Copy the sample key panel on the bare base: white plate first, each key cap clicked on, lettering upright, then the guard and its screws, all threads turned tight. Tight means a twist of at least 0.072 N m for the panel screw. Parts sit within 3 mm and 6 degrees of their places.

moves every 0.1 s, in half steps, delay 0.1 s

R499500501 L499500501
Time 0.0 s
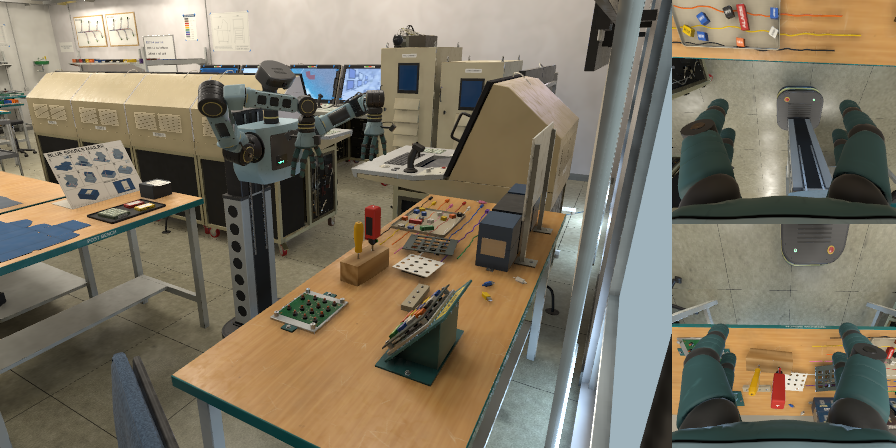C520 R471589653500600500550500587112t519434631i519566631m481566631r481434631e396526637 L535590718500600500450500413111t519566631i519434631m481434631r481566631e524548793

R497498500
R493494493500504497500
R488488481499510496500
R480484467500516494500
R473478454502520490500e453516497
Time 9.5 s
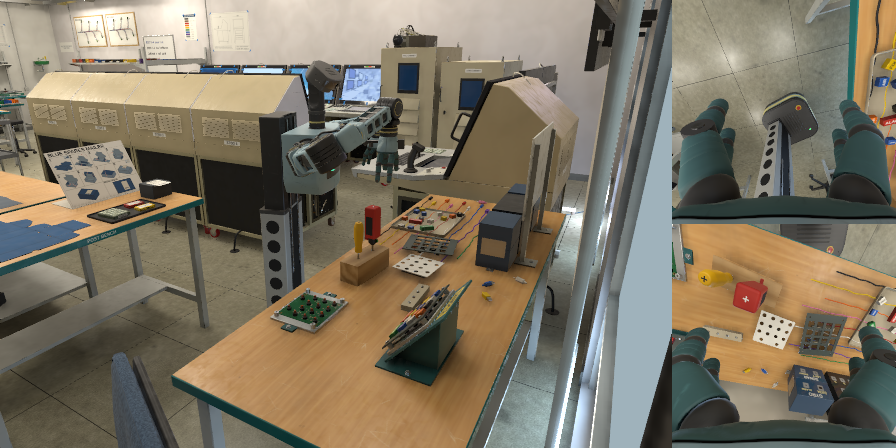C520 R538589628500600501527499596112t519419621i519581621m481581621r481419621e488559576 L544620801500600500570500429111t519566631i519434631m481434631r481566631e471584816

hold
hold
hold
hold
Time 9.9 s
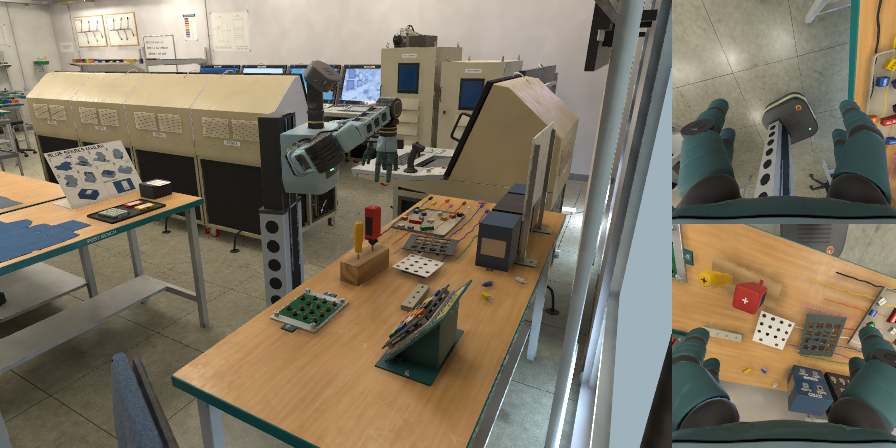C520 R538589628500600501526499596112t519419621i519581621m481581621r481419621e488559576 L544620801500600500570500429111t519566631i519434631m481434631r481566631e471583817

hold
R506518495500504500500
R519540485500508500500
R534570474500514500500
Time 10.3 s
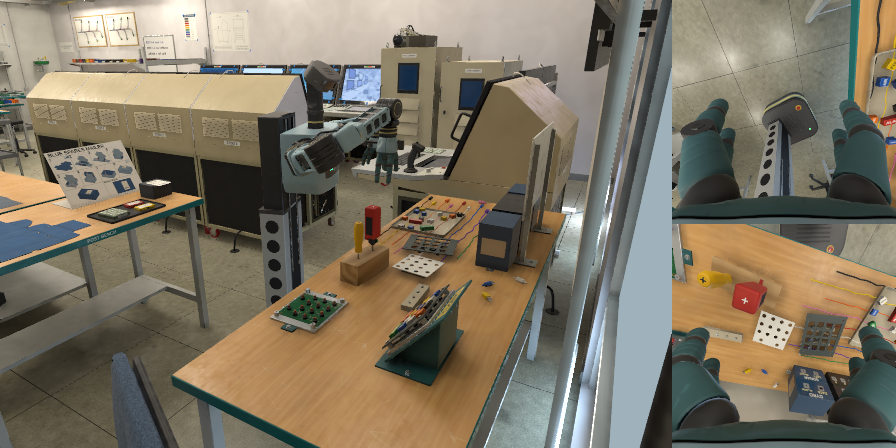C520 R539591628500600501528499596112t519419621i519581621m481581621r481419621e488560576 L544620801500600500570500429111t519566631i519434631m481434631r481566631e471583817

R544592468500518500500
R550610462499520499500
R551618461499522499500
R551620461500522497500
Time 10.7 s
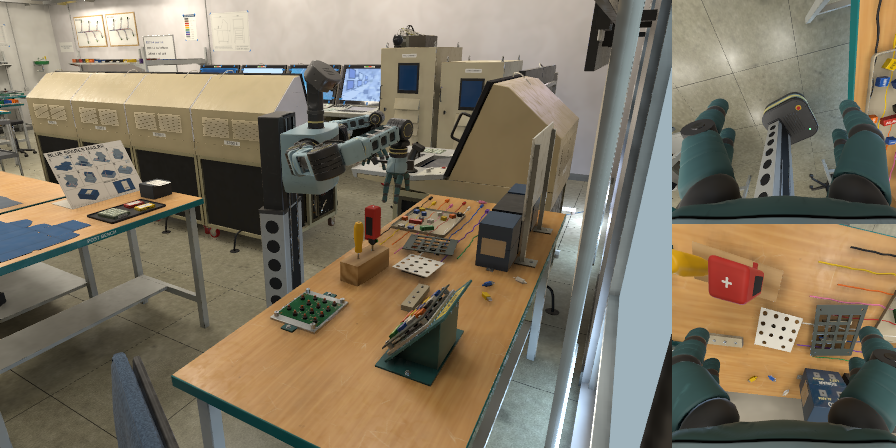C520 R547608622499600501538500592112t519419621i519581621m481581621r481419621e489566575 L544620801500600500570500429111t519566631i519434631m481434631r481566631e471583817

R552620462500522497500
R551622464499522496500e517532503
R548624464497522497500
R547620465497520497500
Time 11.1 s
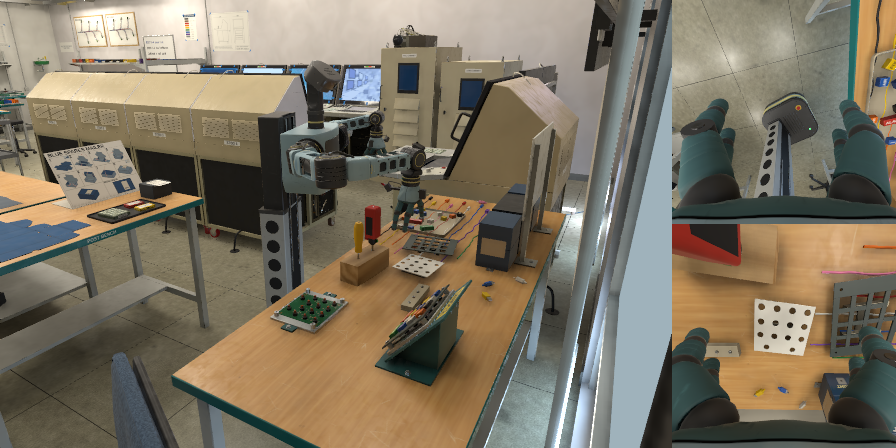C520 R557630616499600501551500586112t519419621i519581621m481581621r481419621e492573575 L544620801500600500570500429111t519566631i519434631m481434631r481566631e471584817

R544612468500518497500
R534590474500514497500
R523564481499510496500
R512536489
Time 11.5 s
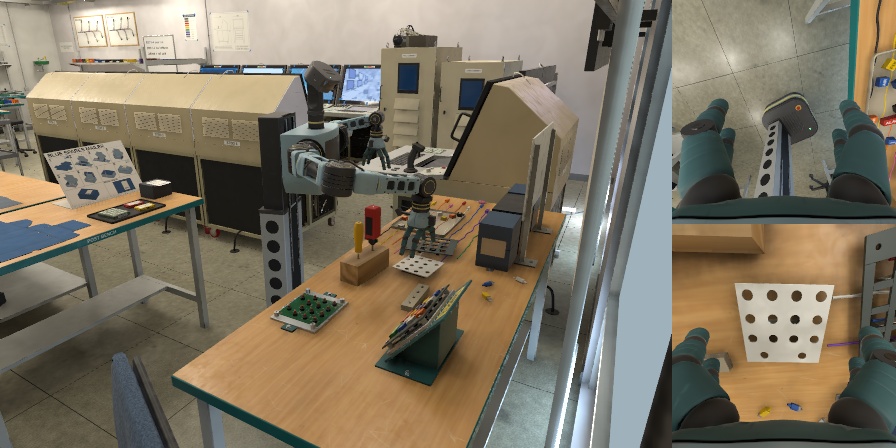C520 R565650610499600501559500580112t519419621i519581621m481581621r481419621e497579578 L544620801500600500570500429111t519566631i519434631m481434631r481566631e471584817

hold
hold
R497498500500502500500
hold
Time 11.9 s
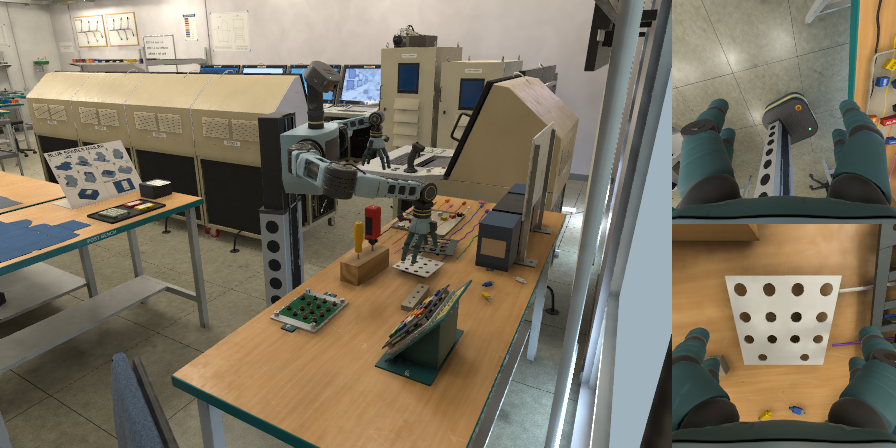C520 R566653609500600500561500580112t519419621i519581621m481581621r481419621e498581578 L544620801500600500570500429111t519566631i519434631m481434631r481566631e471584816

hold
R500500500
hold
R497508500
R496524501
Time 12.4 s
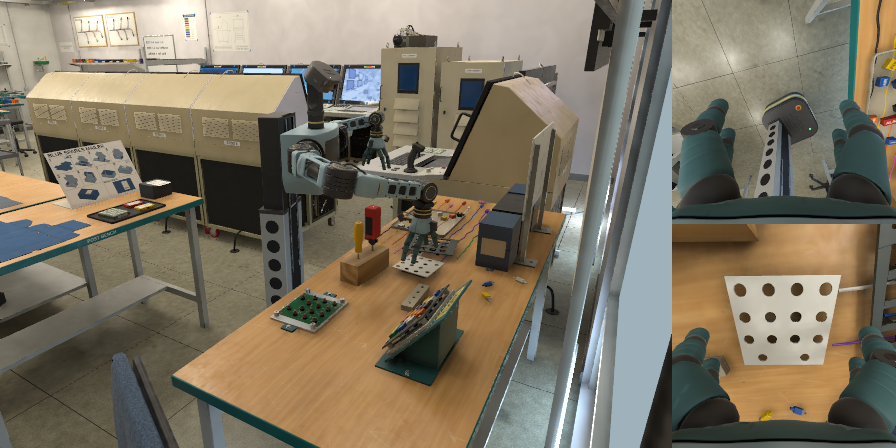C520 R566653609500600500561500579112t519419621i519581621m481581621r481419621e498581578 L544620801500600500570500429111t519566631i519434631m481434631r481566631e471584817

R496538501
R496546501
R496544501
R496538501
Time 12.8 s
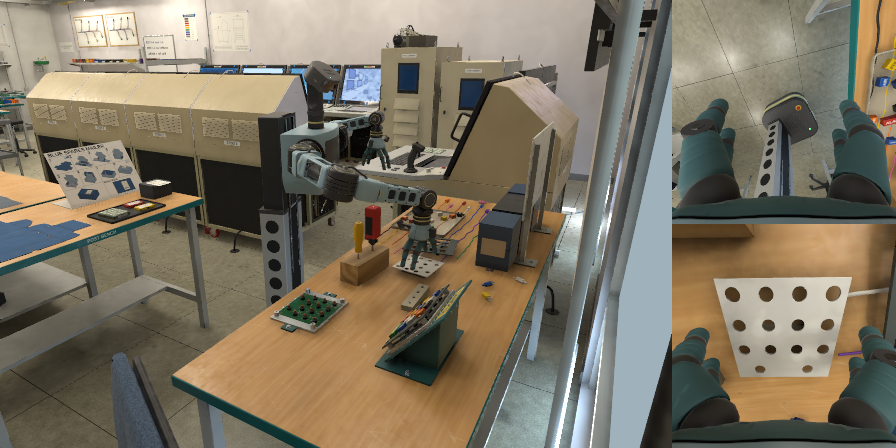C520 R565660610499600500561500579112t519419621i519581621m481581621r481419621e499583579 L544620801500600500570500429111t519566631i519434631m481434631r481566631e471584817

R497526500
R497514500
hold
hold
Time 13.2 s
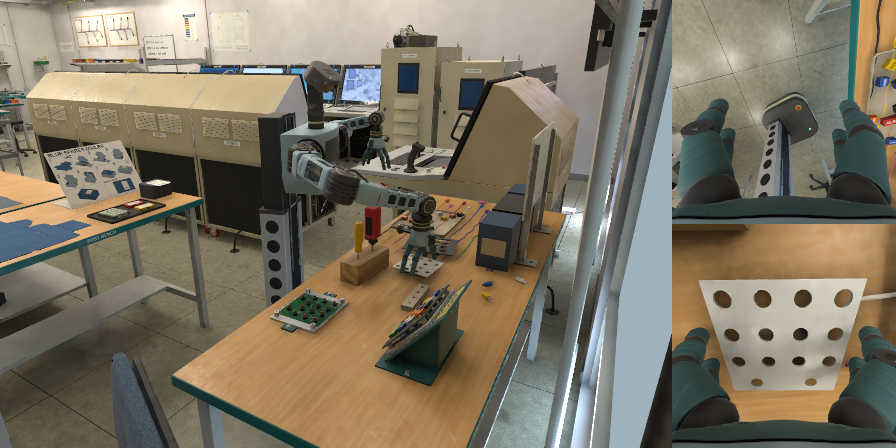C520 R565664610500600500561500579112t519419621i519581621m481581621r481419621e499585579 L544620801500600500570500429111t519566631i519434631m481434631r481566631e471584817

Rt500512508i500488508m500488508r500512508
hold
Rt500510507i500489507m500489507r500511507
Rt500500499i500498500m500498500r500502500
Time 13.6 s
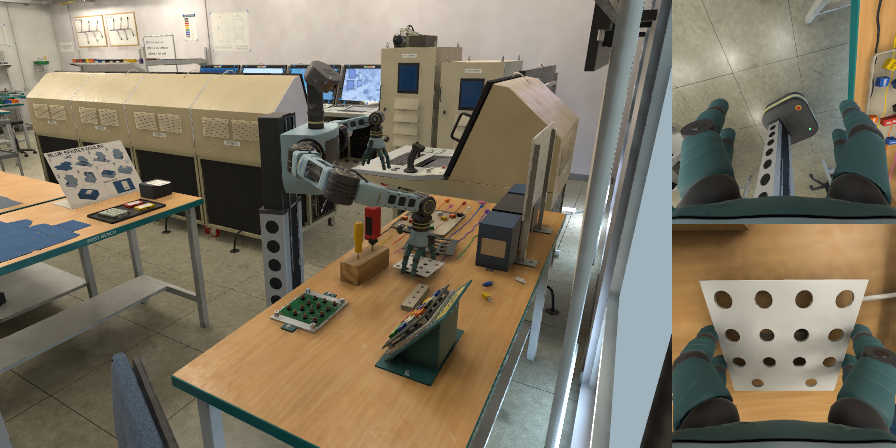C520 R565664610500600500561500579112t519426627i519574627m481574627r481426627e499585579 L544620801500600500570500429111t519566631i519434631m481434631r481566631e471584817

Rt500502500i500494502m500495502r500505502
hold
Ri500495502r500505502
Rm500495502
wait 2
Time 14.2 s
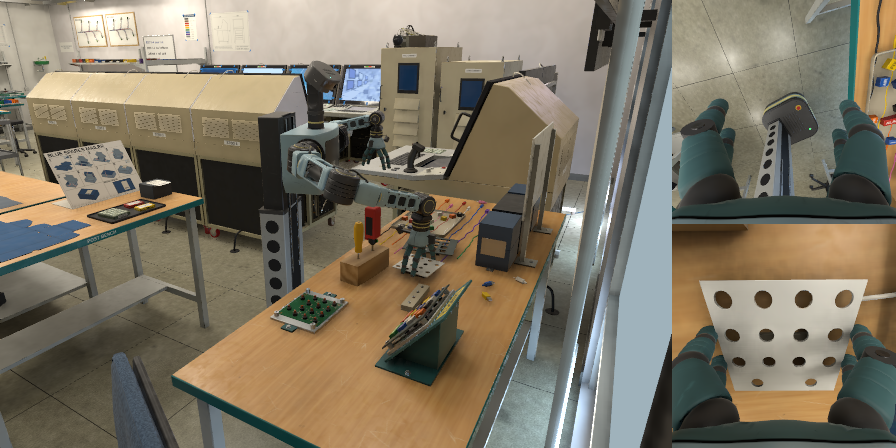C520 R565664610500600500561500579112t519426626i519574626m481574626r481426626e499585579 L544620801500600500570500429111t519566631i519434631m481434631r481566631e471584817

R499482499t500503501
R496464496500498500500
R491452481500486497500
R482452460500470500500e467474482
R469454428500448500500
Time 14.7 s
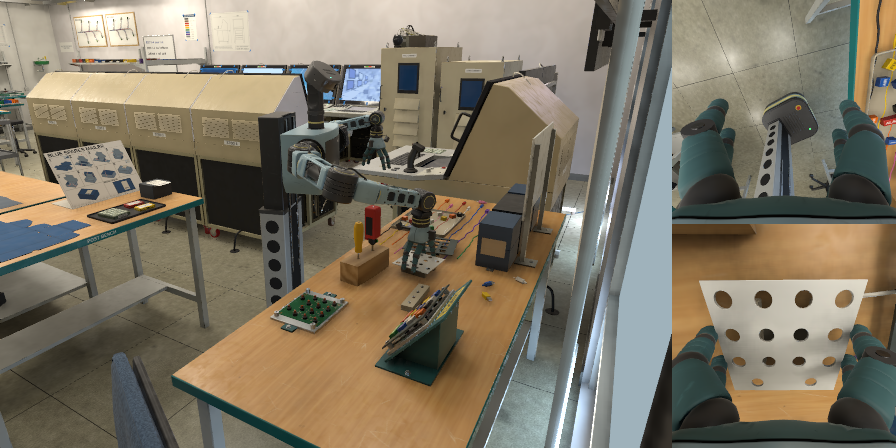C520 R564658608501600500557500582112t519426626i519574626m481573626r481426626e496582577 L544620801500600500570500429111t519566631i519434631m481434631r481566631e471584816

R459456402500430500500
R449460389500418500500
R445462387499414501500
R441466392499414501500
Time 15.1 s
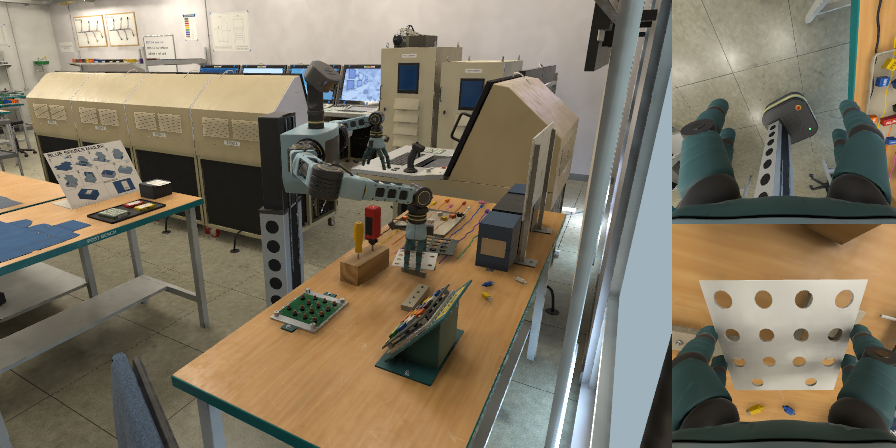C520 R558651593501600501523499597112t519426626i519574626m481573626r481426626e486580573 L544620801500600500570500429111t519566631i519434631m481434631r481566631e471584816

R439470399499414501500
R434474403499414501500
R431478408497414500500
R425482416497414500500
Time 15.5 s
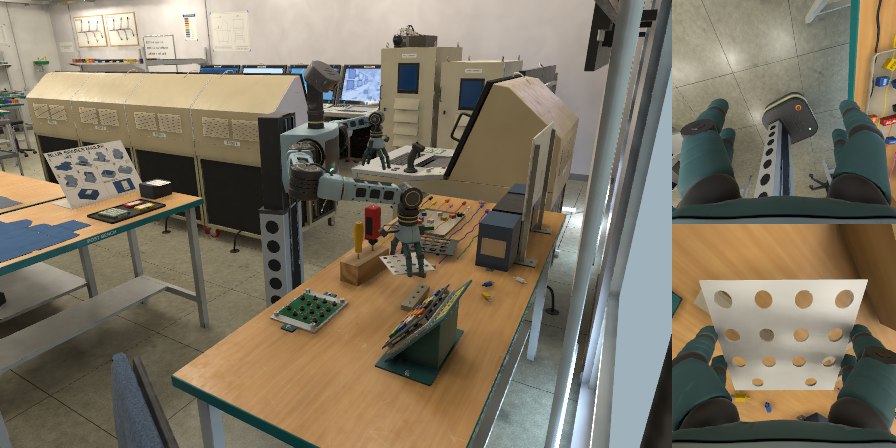C520 R548646574501600501469499595112t519426626i519574626m481573626r481426626e472579570 L544620801500600500570500429111t519566631i519434631m481434631r481566631e471584817

R422488425499414501500
R418492435499414501500
R413498441499414501500
R407502450499414501500
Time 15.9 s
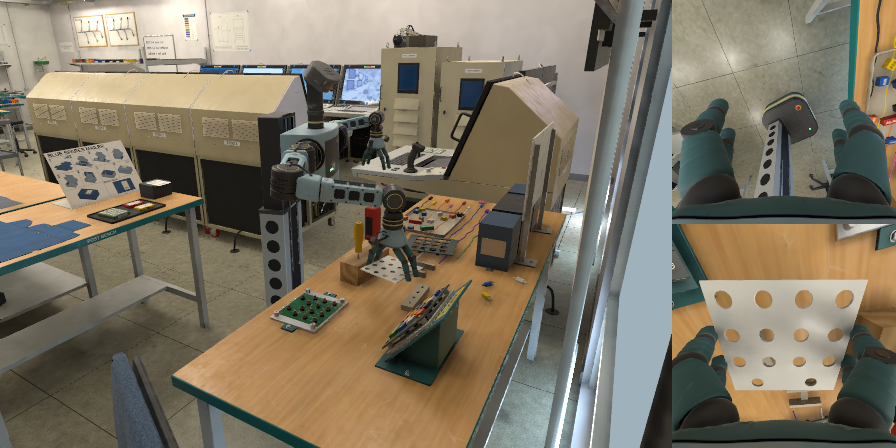C520 R534643560501600500424500565112t519426626i519574626m481573626r481426626e459579571 L544620801500600500570500429111t519566631i519434631m481434631r481566631e471584817

R401508455500414500500
R398510463500414500500t500504502m500496501e417506525 Le501500499
R394514470500414500500
R390520479499414501500
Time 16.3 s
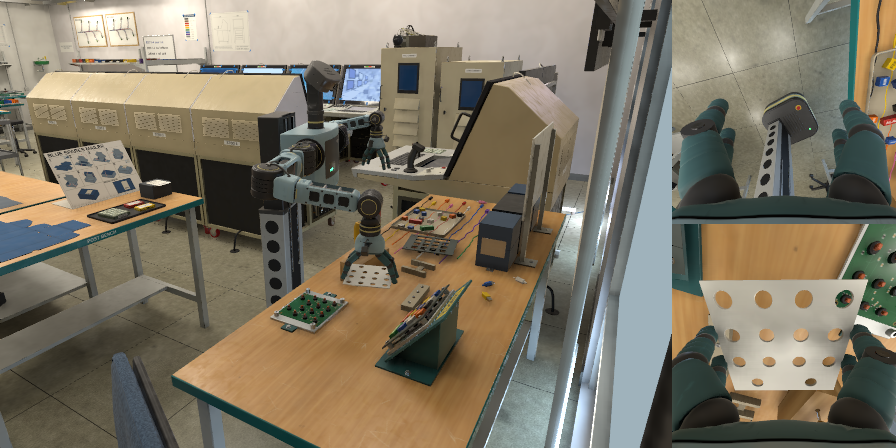C520 R517645551501600500401501517112t519427626i519574626m481574626r481426626e444579574 L544620801500600500570500429111t519566631i519434631m481434631r481566631e471584817

R386524486499414501500
R382526490500414500500
R380528494500414500500e420502555
R378530498500416500500e426504558
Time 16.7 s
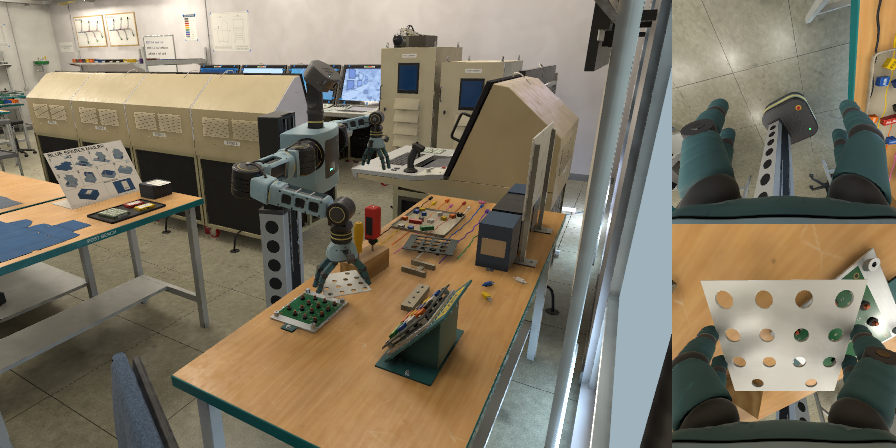C520 R494649547501600500410501457112t519427626i519574626m481574626r481426626e425579584 L544620801500600500570500429111t519566631i519434631m481434631r481566631e471584817

R382530502500418500500e433502560
R401526502499432501500
R426520503499448501500
R457512501500470503500
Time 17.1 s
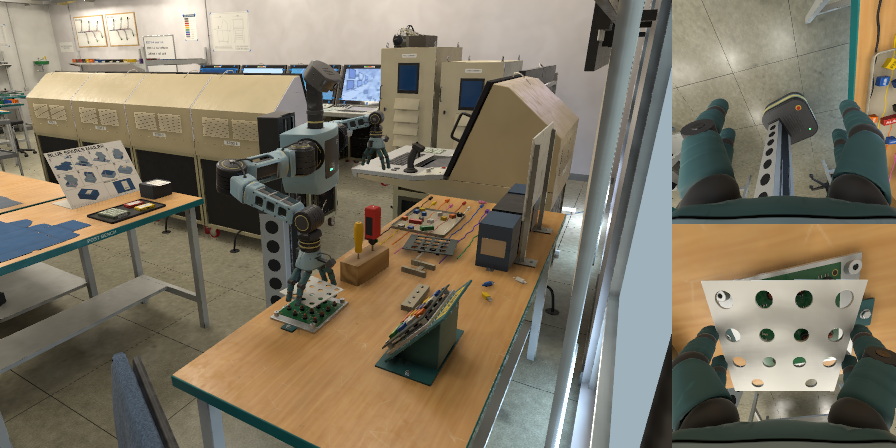C520 R475654547501600500437501422112t519427626i519574626m481574626r481426626e416579592 L543620801500600500570500429111t519566631i519434631m481434631r481566631e471584817

hold
hold
hold
hold
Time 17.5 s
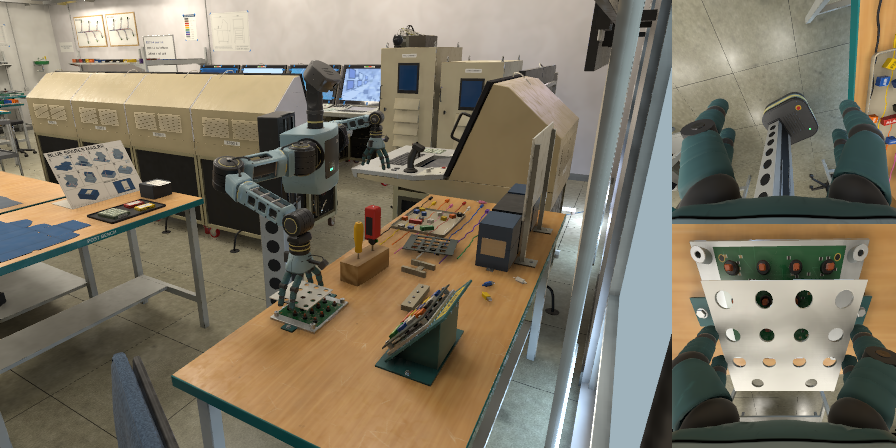C520 R470656547500600500448500415112t519427626i519574626m481574626r481426626e414578594 L543620801500600500570500429111t519566631i519434631m481434631r481566631e471584817

hold
hold
R501498501
R504500502m500495503r500503501
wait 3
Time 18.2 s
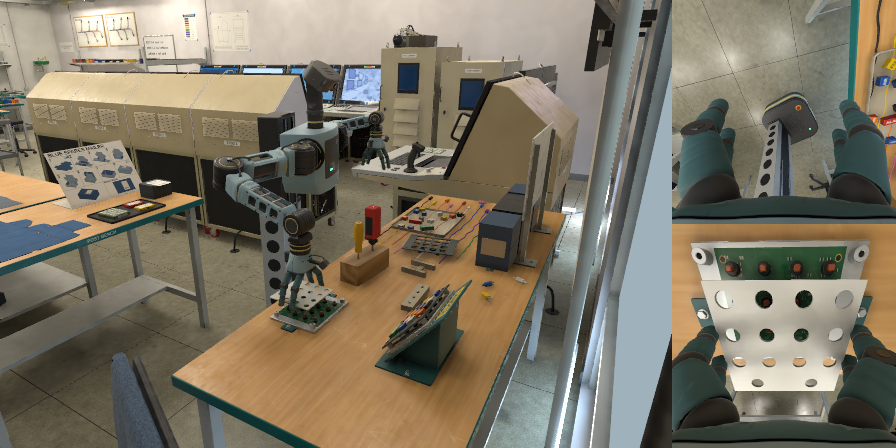C520 R470656547500600500448500415112t519427626i519574626m481574626r481426626e414578594 L543620801500600500570500429111t519566631i519434631m481434631r481566631e471584817

R516506494500500497500
R530516488
R533522486
R523524490499498499500
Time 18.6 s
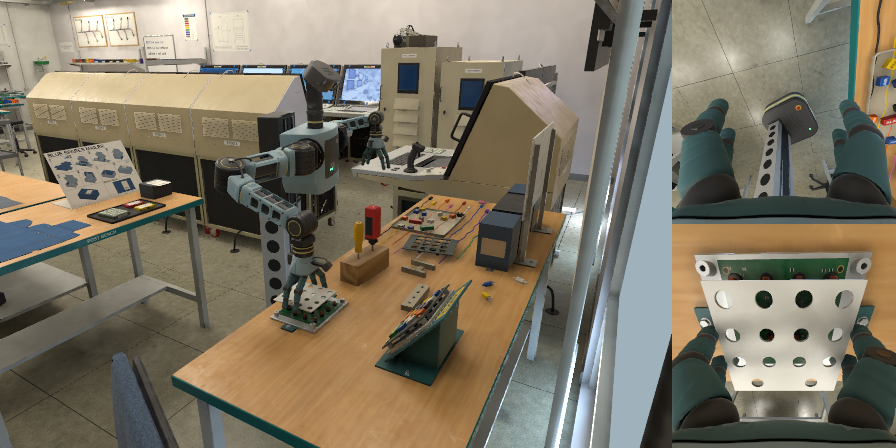C520 R473658546501600500448501415112t519427626i519574626m481574626r481426626e416579592 L543620801500600500570500429111t519566631i519434631m481434631r481566631e471584817

R512524495
R506522500
R503522500e503508497
R501520501t500502501i500497501m500496501
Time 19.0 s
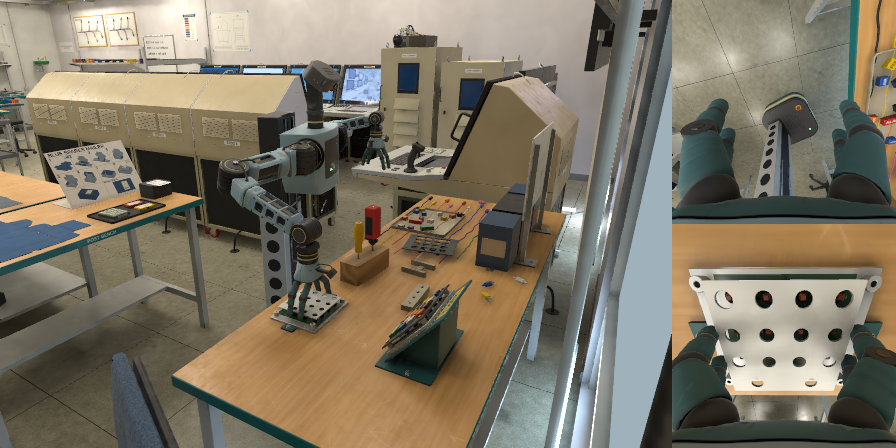C520 R476662545501600500448501414112t519427626i519574626m481574626r481426626e419579589 L543620801500600500570500429111t519566631i519434631m481434631r481566631e471584817

R500514500t500501500i500499500m500499500r500501500
Rt500499499i500501499m500501499r500499499
Rt500497498i500503498m500503498r500497498
hold
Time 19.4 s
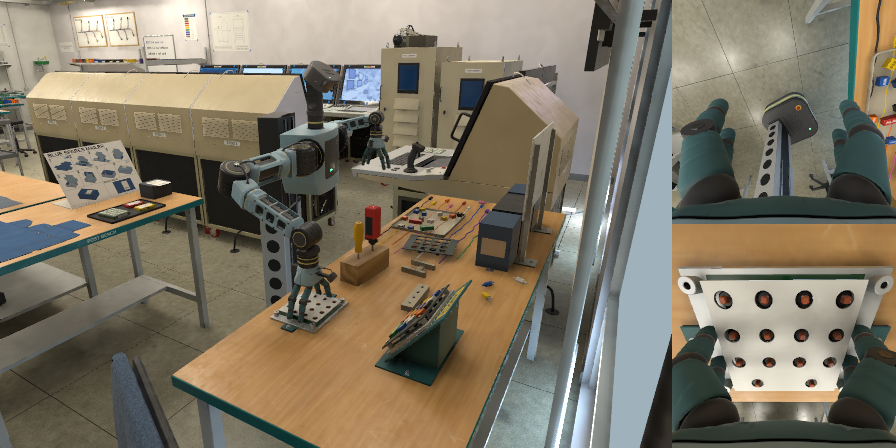C520 R476665545501600500448501414112t519426625i519575625m481575625r481425625e419580588 L544620801500600500570500429111t519566631i519434631m481434631r481566631e472584817

Rt500498499m500503499
Rt500498499i500502499m500503499r500498499
Rt500497499i500502499m500502499r500497499
Ri500502499
Rm500501499
R500496500t500499499
R500478500
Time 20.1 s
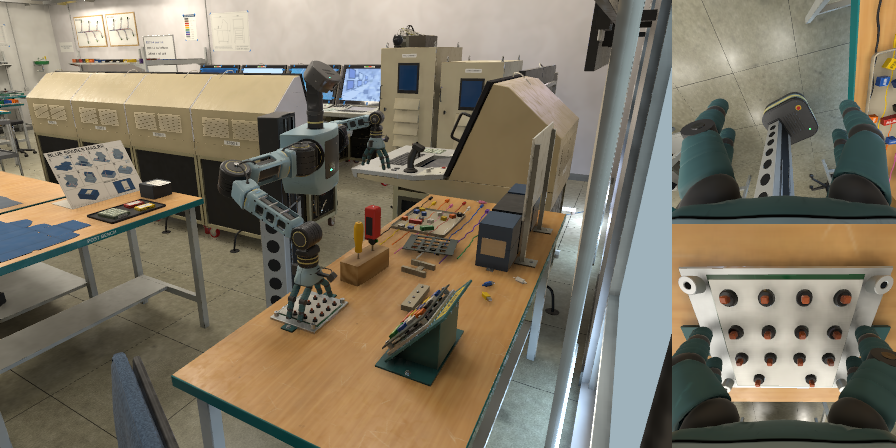C520 R476665545502600500448501414112t519421623i519578623m481579623r481421623e419580589 L544620801500600500570500429111t519566631i519434631m481434631r481566631e472584817

R500458500
R500446500
R501448501499502501500
R500464500e493498507
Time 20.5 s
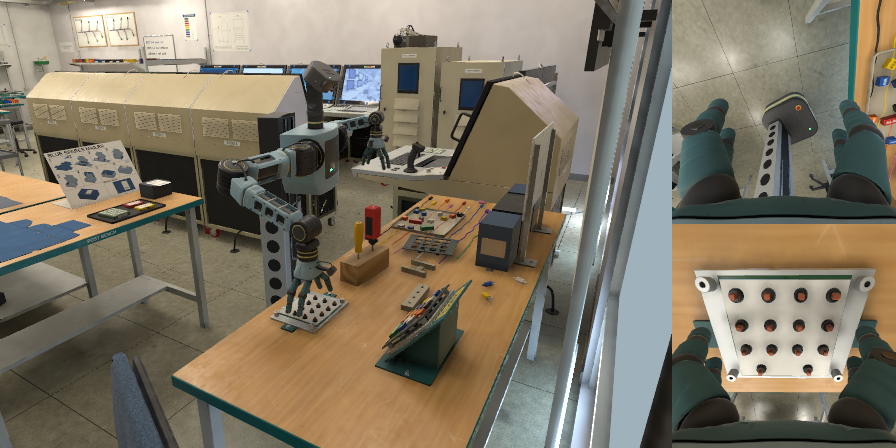C520 R476659545502600500448501414112t519420622i519579623m481579623r481421623e418579590 L544620801500600500570500429111t519566631i519434631m481434631r481566631e472584817

Re497504503 Le497496500
R500496500
hold
hold
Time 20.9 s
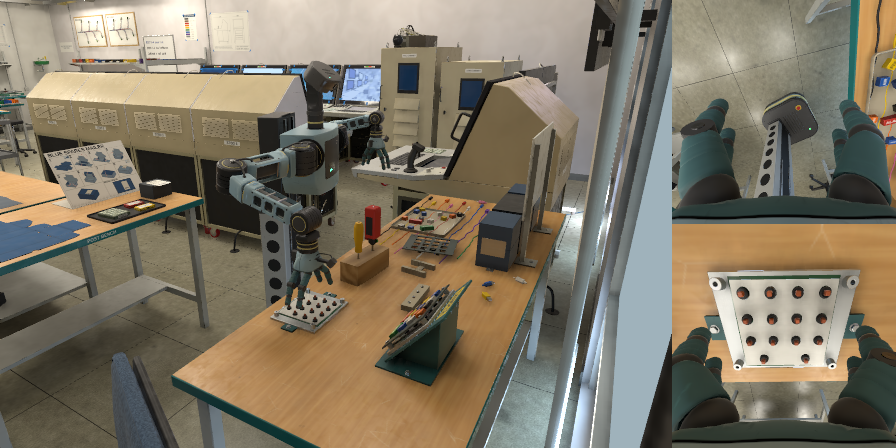C520 R476654545501600499447500415112t519420622i519579623m481580623r481421623e417579591 L544620801500600500570500429111t519566631i519434631m481434631r481566631e471584817

hold
Rt500502502i500499501m500498502r500502501
Rt500506505i500495504m500494505r500506504
Rt500511507i500490507m500489507r500510507
Rt500511507i500489507m500489507r500511507
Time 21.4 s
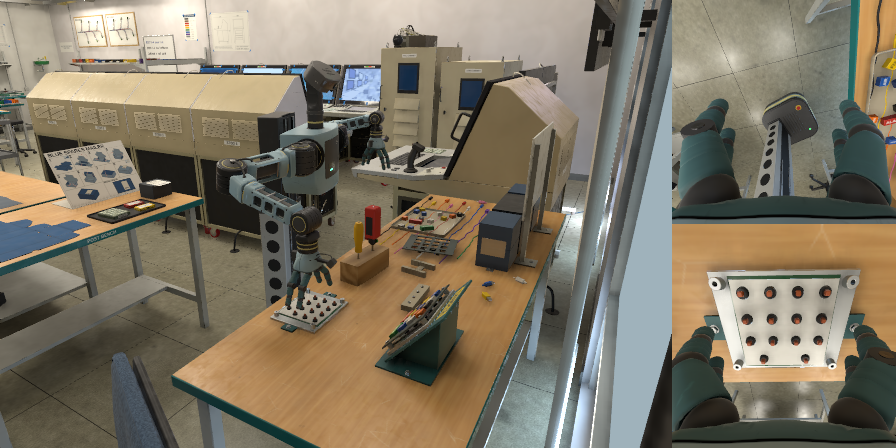C520 R476654545501600499447500415112t519424626i519576625m481576625r481424625e417579591 L543620801500600500570500429111t519566631i519434631m481434631r481566631e471584817

Rt500508504
Rm500495502
hold
hold
R524494511501496501500t500506500i500493500m500494500r500507500
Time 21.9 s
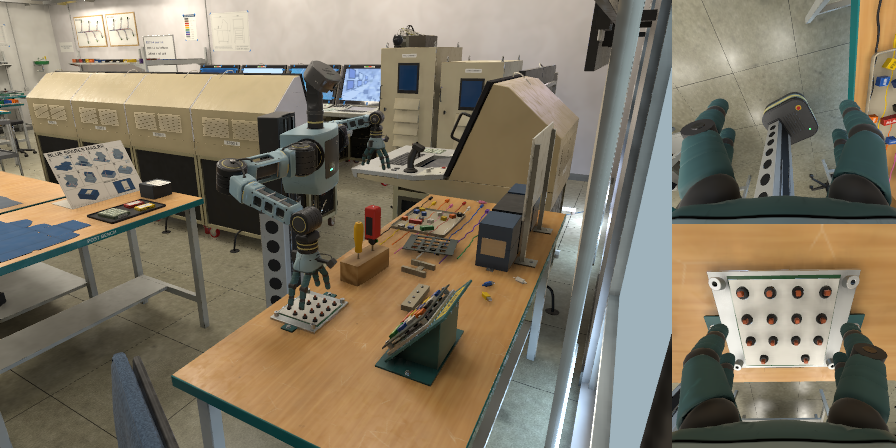C520 R476654545501600499448500415112t519434631i519567631m481566631r481433631e417579591 L544620801500600500570500429111t519566631i519434631m481434631r481566631e471584817

R550488522501490501500t500512500i500487500m500488500r500513500
R586482537503484503500t500512500m500488500
R611476550503480503500t500511500i500489500m500489500r500511500
R629474560501476504500t500511499i500489500m500489500r500511500e577504445
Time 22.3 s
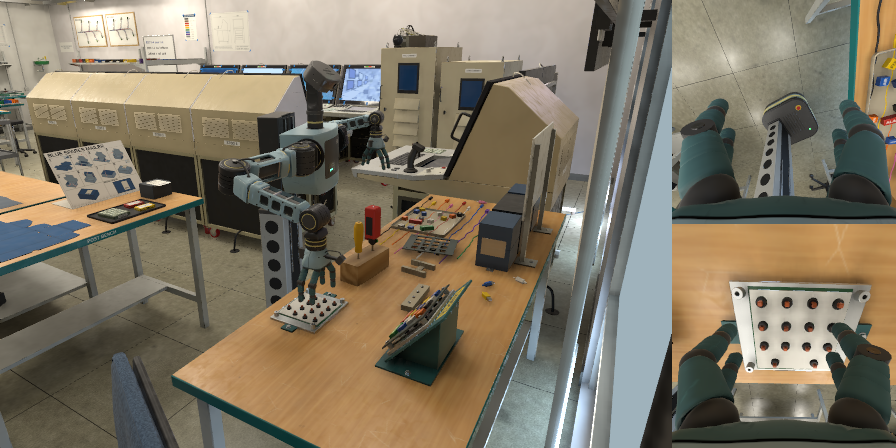C520 R483652548500600500452500412095t519445631i519556631m481556631r481444631e421579587 L543620801500600500570500429111t519566631i519434631m481434631r481566631e471584817

R635472566501474504500t500511494i500489497m500488496r500511497e587506444
R634474572501472504500t500512487i500489491m500489490r500511491e600506446
R632476574503472503500t500516483i500485485m500484484r500514485
R629478580503472503500t500513486i500485484m500485484r500515484
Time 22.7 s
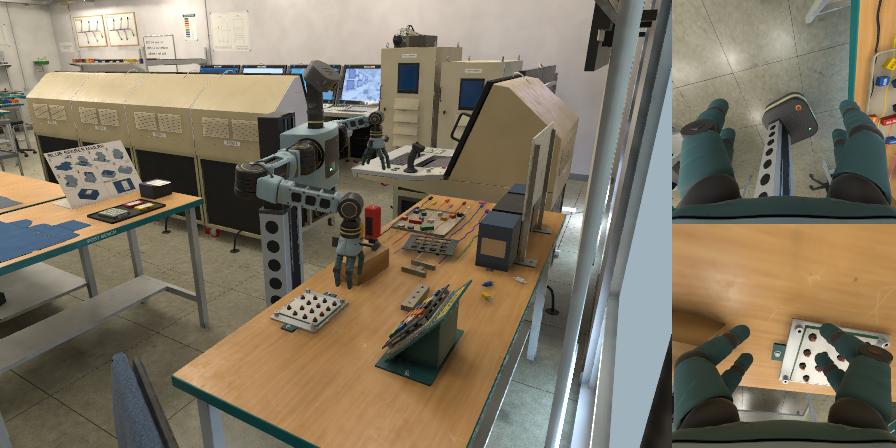C520 R507648560497600500466499406067t519460625i519543628m481542628r481457629e436579577 L544620801500600500570500429111t519566631i519434631m481434631r481566631e471583817

R625480586501472504500t500510491i500488487m500488488r500512487
R619484594501472504500t500509495i500491491m500492492r500509491
R615488601501470504500t500505497i500492494m500492495r500508494
R606492609501470504500i500493497m500496498r500507497
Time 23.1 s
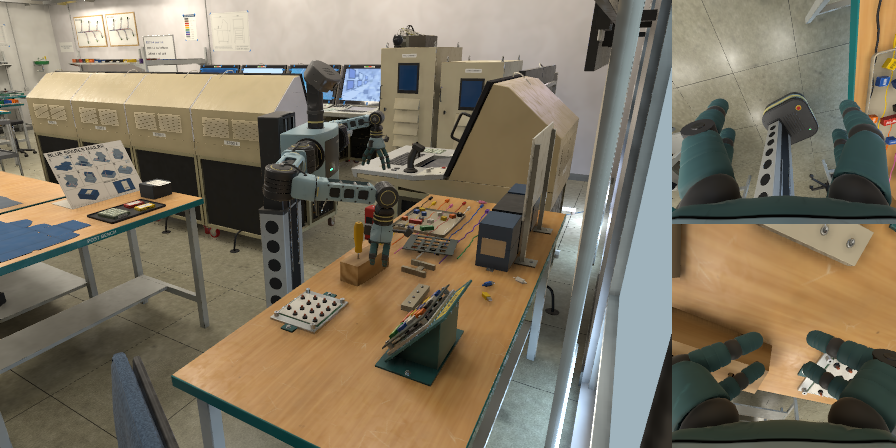C520 R530644575493600500484499401036t519475610i519527612m481526612r481473612e459578571 L544620801500600501570500429111t519566631i519434631m481434631r481566631e471583817

R599496618501470504500t500502500i500498499m500498499r500502499
R587498627501468504500t500501500i500499499m500498499r500501499e627494522
R576500632501468504500t500503499i500496498m500495498r500504498e622494534
R564504637501468504500t500501499i500498499m500498499r500502499e617496544
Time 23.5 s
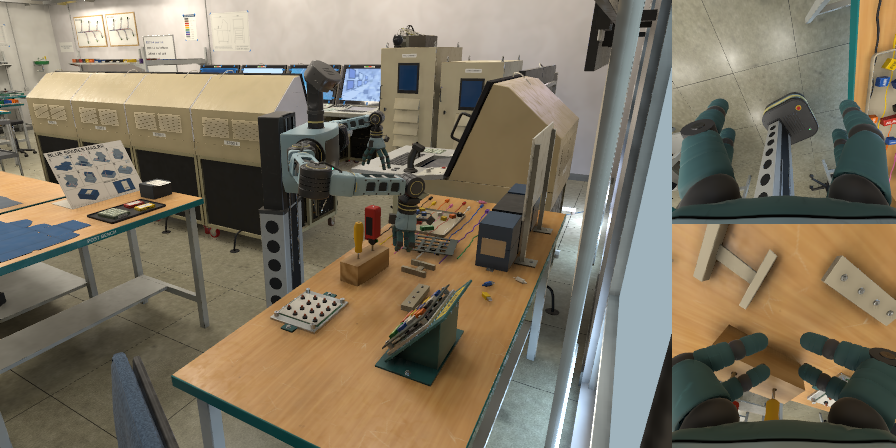C520 R549643596489599499503499400027t519479609i519522609m481522609r481478609e483578572 L544620801500600501570500429111t519566631i519434631m481434631r481566631e471583817

R555508642500470503500t500503499i500496498m500496498r500504498e613502554
R544512645500470503500t500500501i500500501m500501501r500500501e608504564
R535514647500472503500m500501501
R527516650501472504500
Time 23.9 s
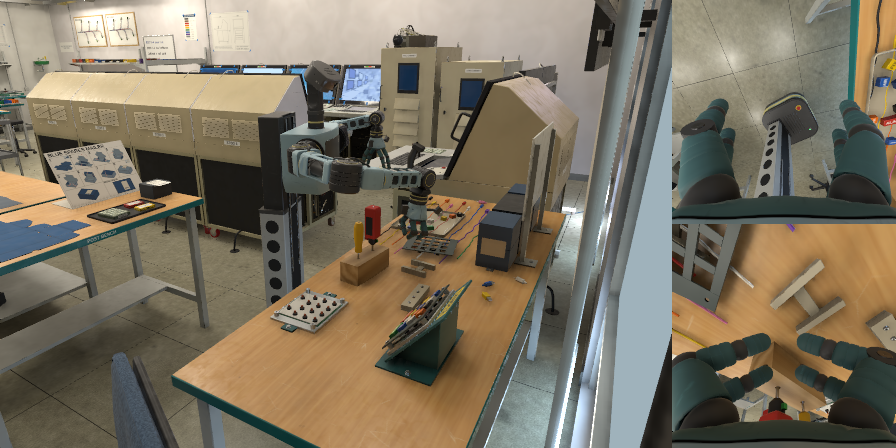C520 R560645622486599496523499403021t519481608i519519608m481519608r481481608e505578582 L544620801500600501570500429111t519566631i519434631m481434631r481566631e471584816

R521520649501472501500
R514524651501472501500
R510528649500472503500
R504530649500474503500
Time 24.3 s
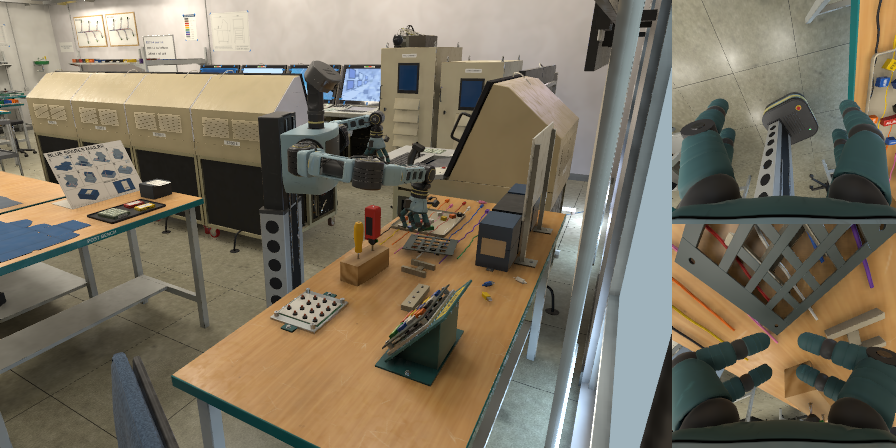C520 R564648649485599492540499408023t519480609i519520609m481520609r481480609e521580598 L544620801500600500570500429111t519566631i519434631m481434631r481566631e471584817

R501532649500474503500
R499534646500474500500
R497534639500476500500
R497528612500480500500
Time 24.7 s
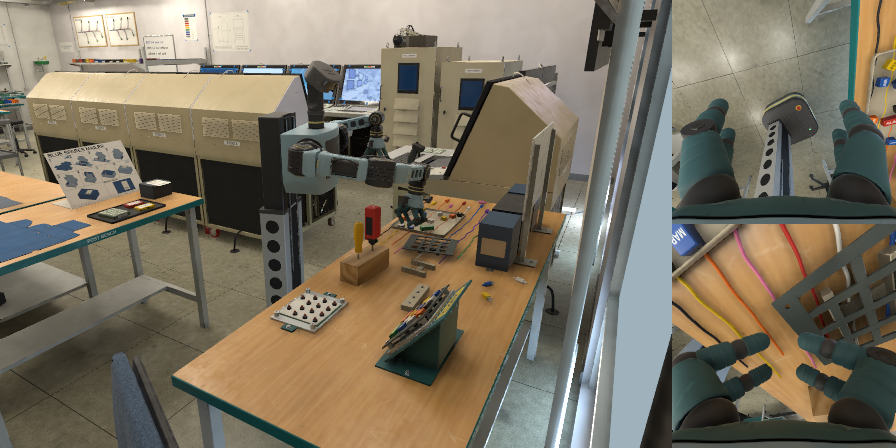C520 R565654677483598489554500416023t519480609i519520609m481520609r481480609e532585621 L544620801500600500570500429111t519566631i519434631m481434631r481566631e471584816

R497518579500486500500
R498510542
hold
hold
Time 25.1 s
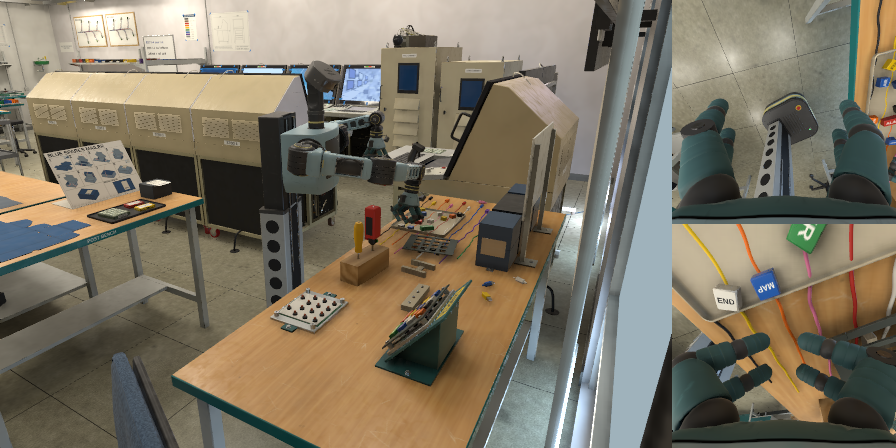C520 R565658693483598486562500422023t519480609i519520609m481520609r481480609e534588637 L544620801500600500570500429111t519566631i519434631m481434631r481566631e471584817

hold
hold
hold
hold
R497500497
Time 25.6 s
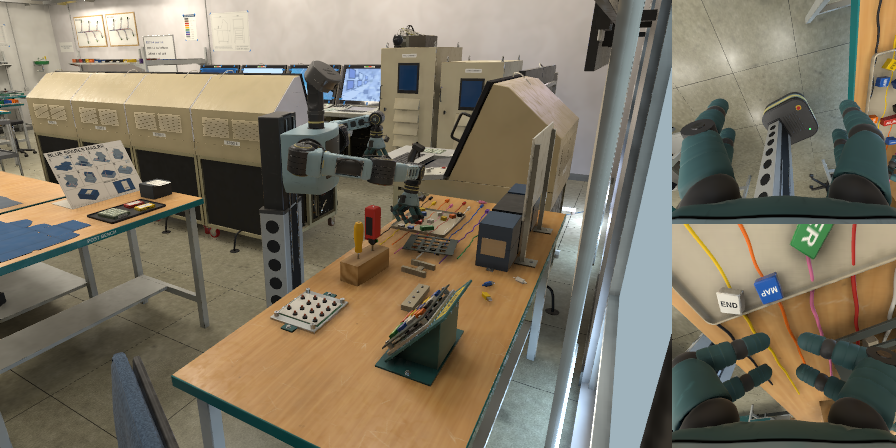C520 R565658694484598486563499422023t519480609i519520609m481520609r481480609e534588638 L544620801500600500570500429111t519566631i519434631m481434631r481566631e471584817

R496500496
hold
hold
hold
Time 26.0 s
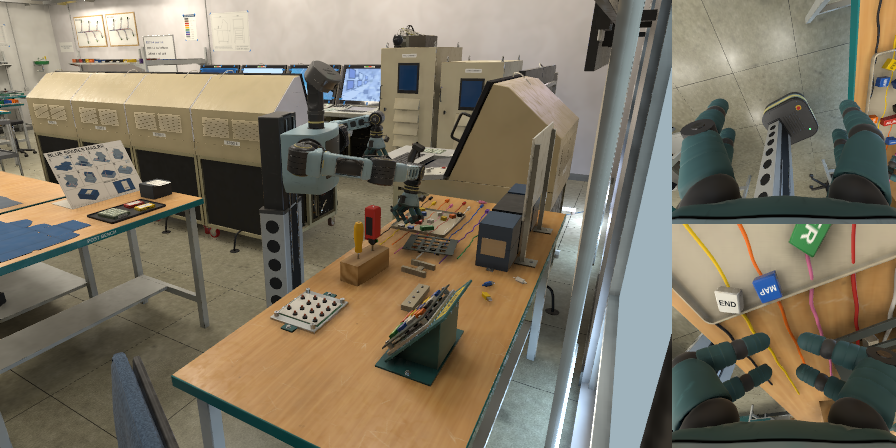C520 R565658693484598487562499422023t519480609i519520609m481520609r481480609e534588637 L544620801500600500570500429111t519566631i519434631m481434631r481566631e471584817

B500501501
B503507507
B509519519
B515531532
B519542542
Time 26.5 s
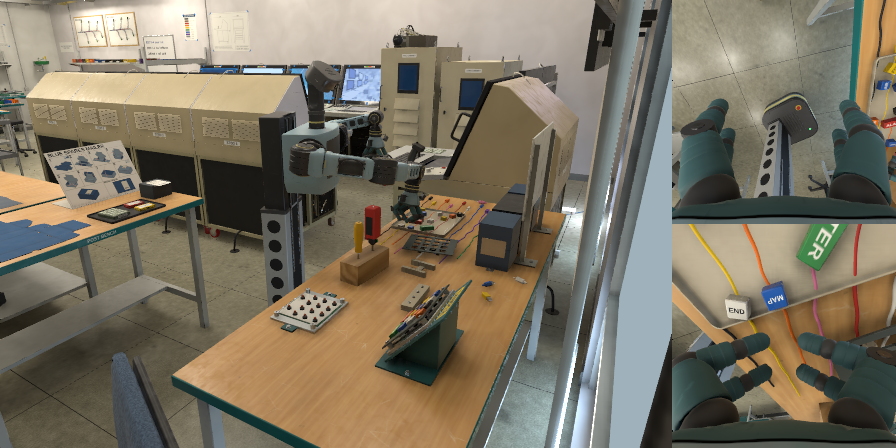C520 R567658698485598487565500424023t519480609i519520609m481520609r481480609e538588642 L543619805500600501572500431111t519566631i519434631m481434631r481566631e471584820

B521548548
B522550550
B521547547
B518540541
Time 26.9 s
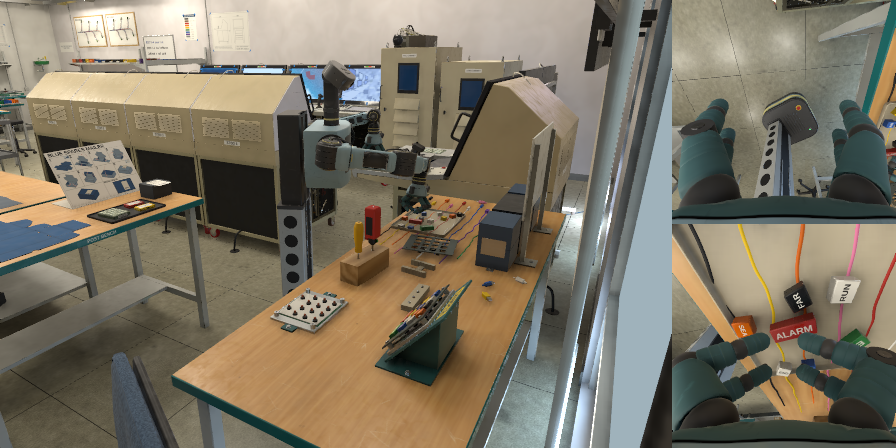C520 R582658735486598484576499435023t519480609i519520609m481520609r481480609e563588677 L541621837500600500582500443111t519566631i519434631m481434631r481566631e466584841

B513530531
R496496493 B508517518
hold
hold
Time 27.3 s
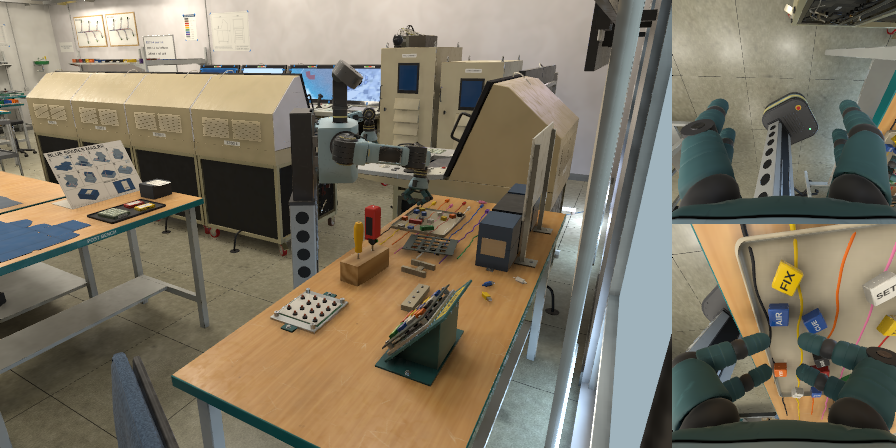C520 R586658754488598482581499441023t519480609i519520609m481520609r481480609e571588690 L538621852500600500586500449111t519566631i519434631m481434631r481566631e463584848

hold
hold
hold
hold
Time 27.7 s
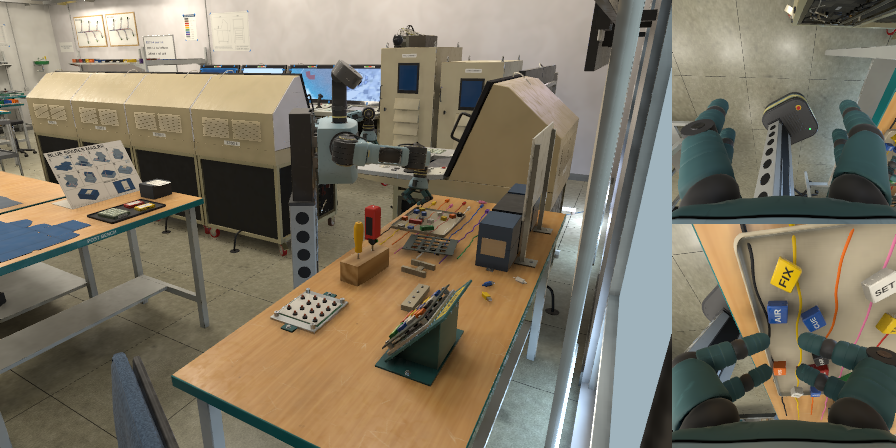C520 R586658752488598483580500441023t519480609i519520609m481520609r481480609e570588690 L538620851500600500586500449111t519566631i519434631m481434631r481566631e464584848

hold
hold
R494518497
R490538498
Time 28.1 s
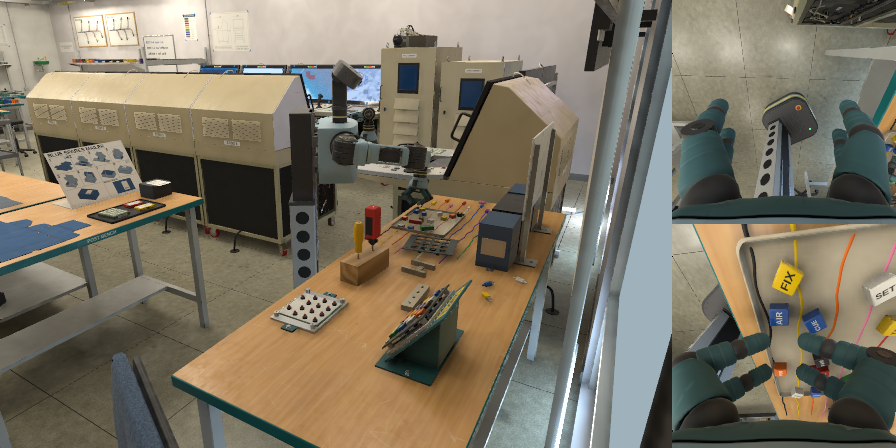C520 R586658753488598483580500441023t519480609i519520609m481520609r481480609e570588690 L538620851500600500586500449111t519566631i519434631m481434631r481566631e464584848

R490548498
R493542498t500505500i500495500m500495500r500505500
R497524497
Rt500505500i500495500m500495500r500505500
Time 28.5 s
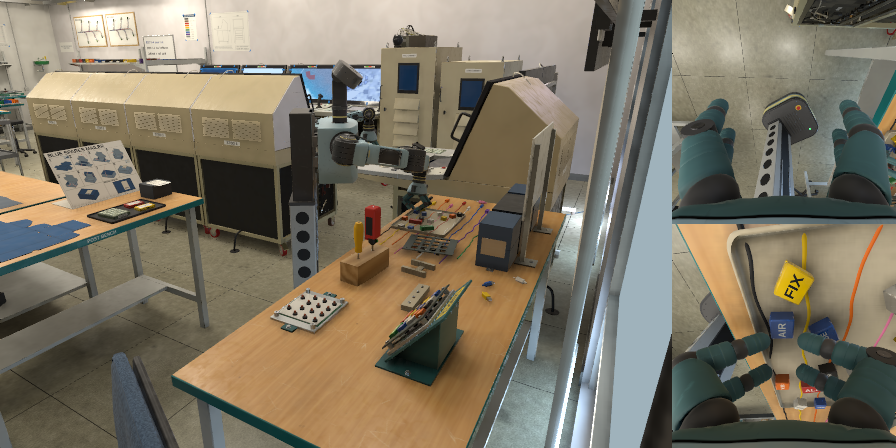C520 R585665753488598483580500441021t519481609i519519609m481519609r481481609e570592691 L538620851500600500586500449111t519566631i519434631m481434631r481566631e464584848

Rt500500499i500501500m500495500r500505500
Ri500501500m500495500r500505500
Rm500495500r500505500
Rm500495500r500505500
